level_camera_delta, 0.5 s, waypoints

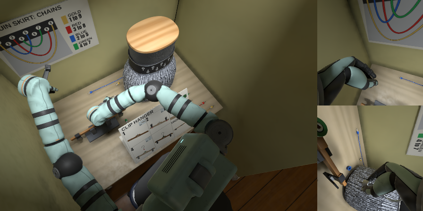R -139 1007 454, 64 73 25, -43 7 90, 3, tips 14 29 105, 14 52 105, 6 38 53. L -383 795 415, 38 85 37, 93 -36 -12, 2, tips 13 -32 105, 18 -46 105, 4 -47 105. Base. Camera 1890, 8 91 41, 100 -9 0

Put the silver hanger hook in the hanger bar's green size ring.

R411503421509445510497t501511497i501489496m500500500 L501499500500500500501t500500500i500500500m500500500 B500500500
